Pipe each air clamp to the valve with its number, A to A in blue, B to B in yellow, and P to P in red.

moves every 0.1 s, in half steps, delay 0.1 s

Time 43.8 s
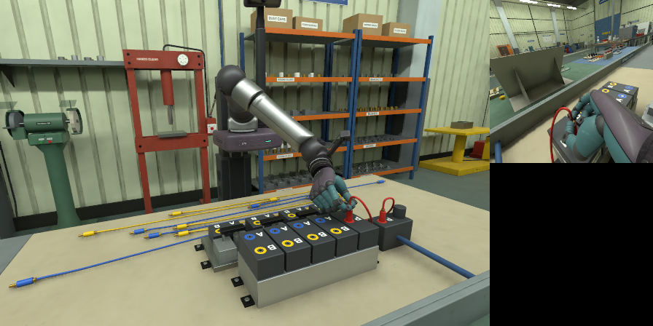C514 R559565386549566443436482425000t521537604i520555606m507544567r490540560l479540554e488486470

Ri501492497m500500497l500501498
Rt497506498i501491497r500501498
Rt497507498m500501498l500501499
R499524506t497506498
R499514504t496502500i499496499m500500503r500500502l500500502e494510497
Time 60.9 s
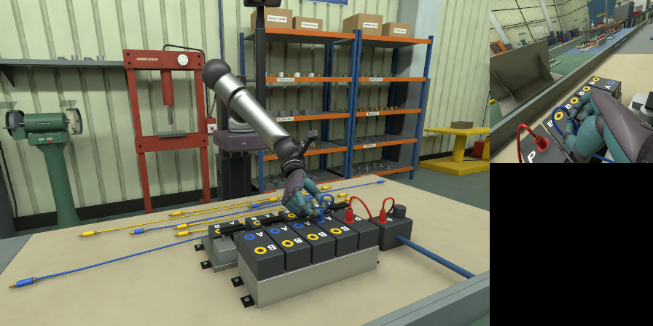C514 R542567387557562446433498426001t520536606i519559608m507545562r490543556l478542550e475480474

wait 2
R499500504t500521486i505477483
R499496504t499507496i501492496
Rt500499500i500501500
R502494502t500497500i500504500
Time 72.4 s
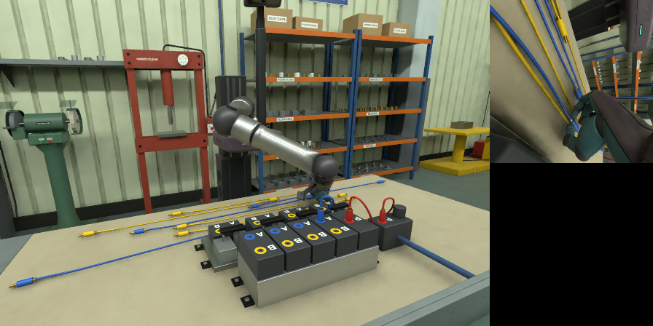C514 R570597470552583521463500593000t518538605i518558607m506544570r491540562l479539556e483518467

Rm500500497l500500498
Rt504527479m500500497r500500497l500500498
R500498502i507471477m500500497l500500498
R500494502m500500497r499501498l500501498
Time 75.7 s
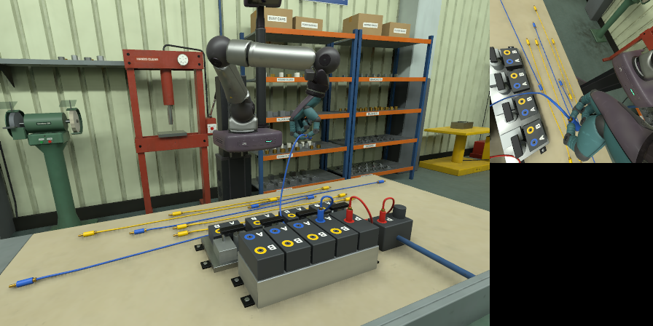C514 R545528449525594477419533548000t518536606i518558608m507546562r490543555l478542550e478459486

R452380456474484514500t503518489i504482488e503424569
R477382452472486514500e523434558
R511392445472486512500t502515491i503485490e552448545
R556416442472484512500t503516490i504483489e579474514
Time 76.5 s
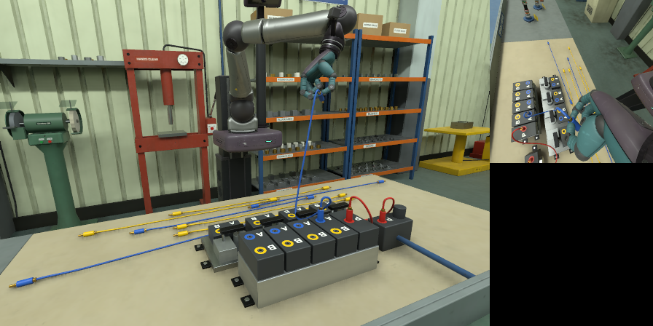C514 R557501431518586453408531522000t518537605i519558608m507546562r490543555l478542550e497449493

R628508461470484511500t505529477i507472476
R621532462470484511500
R605558466470484511500
R573590475470484511500i507471475
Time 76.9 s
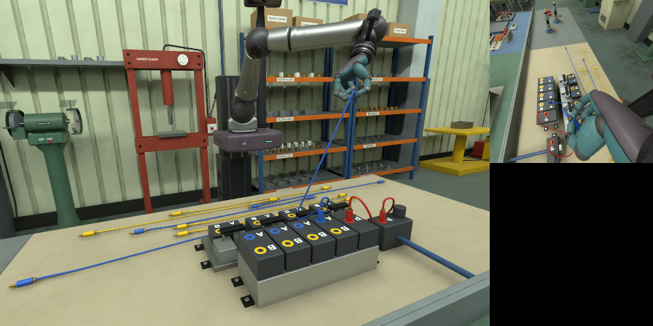C514 R577505423517579441404527509000t518538605i518558608m507546562r490543555l478542550e516456489

R537614485472484512500
R500630498472482512500
R475636504472482512500
R456632507472484512500
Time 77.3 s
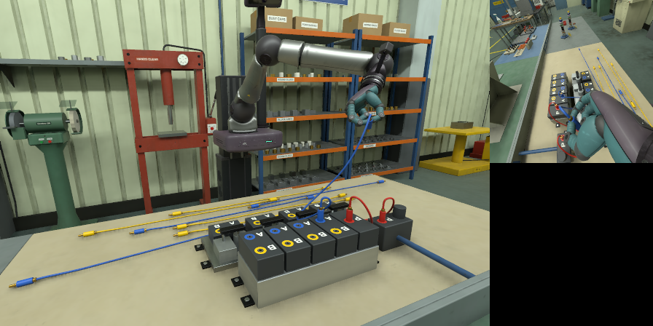C514 R581525421518569430402520495000t518538605i519559608m507545562r490543555l478542550e519461487

R444628509474484510500e486526475
R431620512474484510500t505526479i507472477e484526475
R417612511474484510500t504523483i506474481m500500499r499500499
R403600513474484512500t503519487i505477485m500501498r499501498l500501499
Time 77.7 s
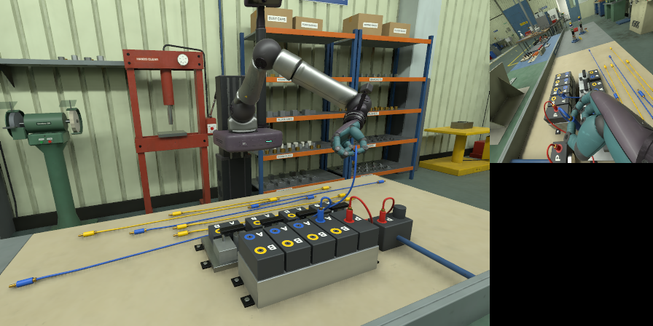C514 R571545422520559421402512484000t518538605i518558608m507545562r490543555l478542550e517465483

R393588514474484512500t502516490i504481488
R386580515474484512500t502513493i503484491r500501499l500500499
R387576513476486510500t502514492m500499501r500500501l501499501
R397576512483490507500
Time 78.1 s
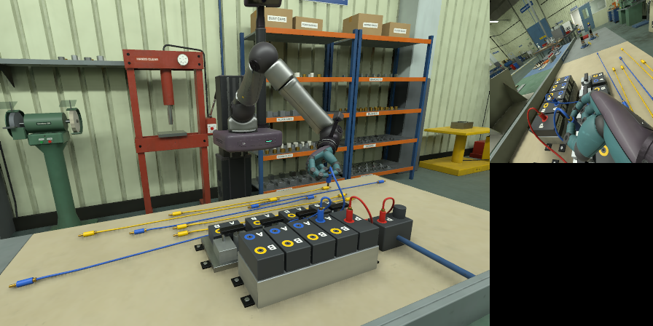C514 R553559424524547415404502474000t518537605i519558608m507546561r490544554l477543549e514468480

R415576511489494504500
R444568507e492552472
R469556505
R488534502
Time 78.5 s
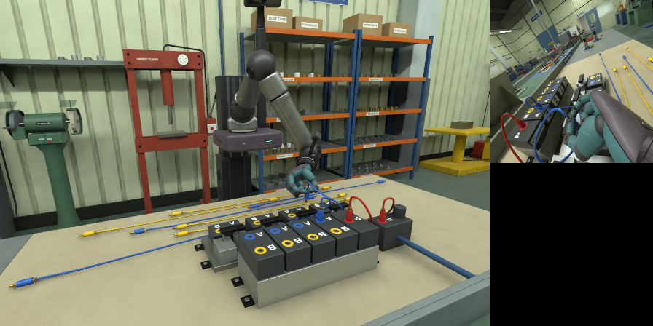C514 R542571425526544414404499471000t518537605i519558608m507545561r490544555l478542550e512476475

R496516501
hold
hold
hold
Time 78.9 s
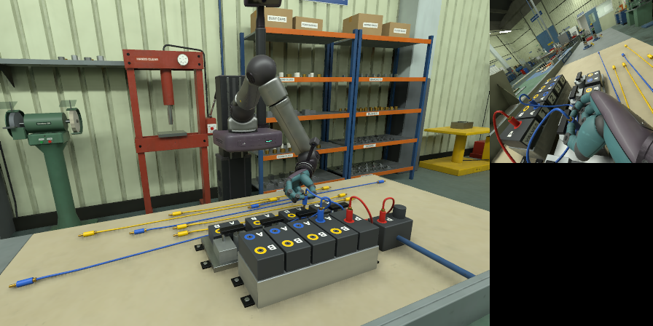C514 R542573425525544414404499471000t518537605i519558608m507545561r490544555l478542550e512478475

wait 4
R498508500501502496500
R498514500501504492500
R498518500
R498516500
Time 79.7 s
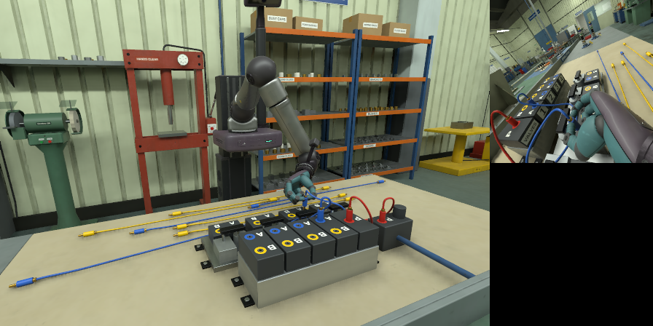C514 R542575425525544414404502473000t518537605i519558608m507545561r490544555l478542550e512480474

R500514500
R500512502
R500508502
hold
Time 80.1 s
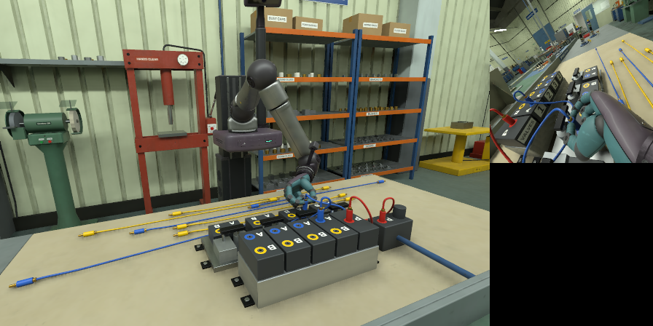C514 R542578424525544414404502473000t518537605i520558608m507545561r490544555l478542550e513482473

hold
R498500502506500501500t504519488i503480486m500500501r500499500
R497502504510500502500t504522486i504478484
R497500506514500502500t505525483i505476481
R497502506516500502500t504521487i504478485r500501499
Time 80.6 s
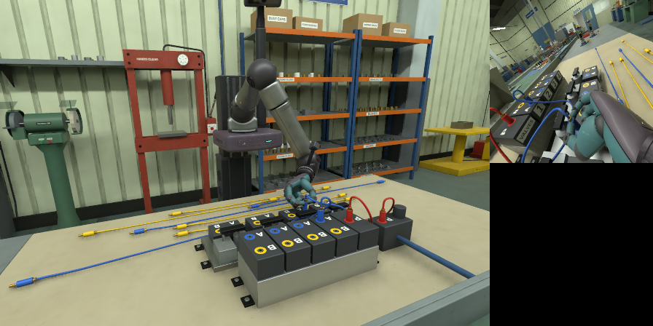C514 R542578425525547416404502473000t518537605i519558608m507545562r490543556l478542550e512480474

R499502508515500504500t504519489i504481487
R499502508515500504500t504522486i505478484
Rt504525483i505476481r500500501
R501504508508500501500t505527480i507473478
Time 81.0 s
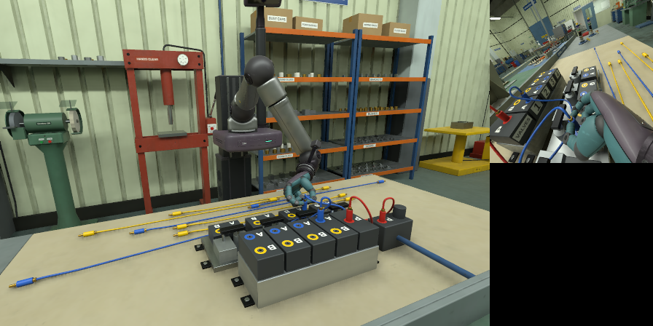C514 R542578425524554419404502473000t518537605i519558608m507545562r490544555l478542550e510478474

R501508508t505529477i507472475
R501510508i507471475
R503512509t504528478
R502514510
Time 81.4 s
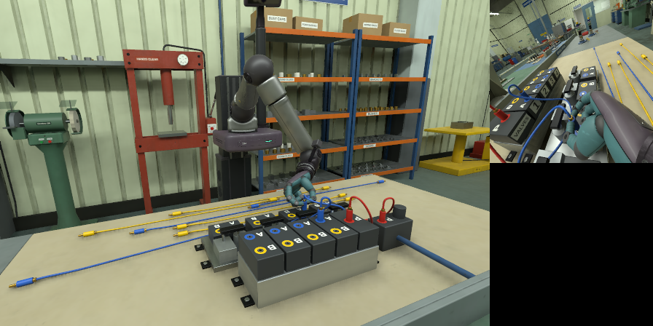C514 R542578425523555420404502473000t520538605i519559608m507545562r490544556l478542550e510478474

R503516509
R501516508
R501512506
hold
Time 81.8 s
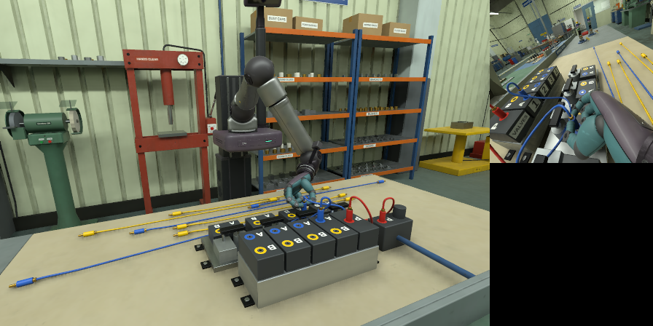C514 R542580425523555420404502473000t520539605i518560608m507545562r490544556l478542550e511479474

Rt504526480i508469474
hold
hold
R501504508t501514491i503481489
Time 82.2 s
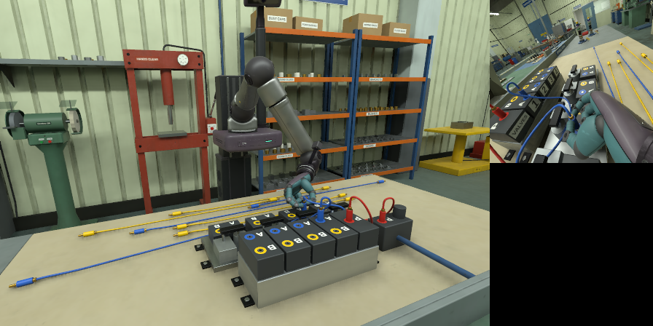C514 R542580425523555420404502473000t520540605i518560608m507545562r490544556l478542550e511479474

R501500508t499500500i500499500
R501498508t500498500i500502500
Rt500496500i499504500
R498492502t500494501i499504499m500499503r500499502l500499501
